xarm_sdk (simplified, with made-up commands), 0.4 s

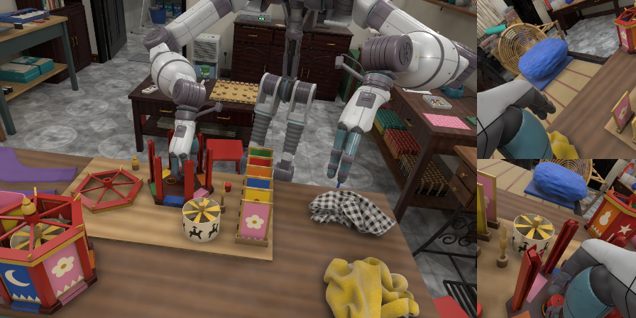R 750 -42 78, -9 15 -98, 99 9 -8, 15, tips 21 39 153, 31 75 154, 5 74 154. L 766 393 302, 0 0 -100, -100 0 0, 119, tips 22 14 152, 30 -130 154, 6 -130 154. Camera 1465 425 694, -77 -33 -54, -44 89 8
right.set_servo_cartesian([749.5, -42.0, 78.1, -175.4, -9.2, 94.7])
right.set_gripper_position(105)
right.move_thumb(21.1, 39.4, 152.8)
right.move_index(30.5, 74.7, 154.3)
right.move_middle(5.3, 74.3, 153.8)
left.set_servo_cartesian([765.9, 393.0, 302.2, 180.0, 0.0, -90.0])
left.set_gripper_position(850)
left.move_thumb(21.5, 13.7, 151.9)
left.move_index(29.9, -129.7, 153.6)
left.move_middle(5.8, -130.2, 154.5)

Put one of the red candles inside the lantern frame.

right.set_servo_cartesian([748.5, -42.1, 74.2, -175.5, -9.2, 94.7])
right.set_gripper_position(2)
right.move_thumb(22.1, 49.9, 149.9)
right.move_index(29.9, 67.4, 152.1)
right.move_middle(5.6, 70.8, 152.3)
left.set_servo_cartesian([765.6, 393.0, 302.3, 180.0, 0.0, -90.0])
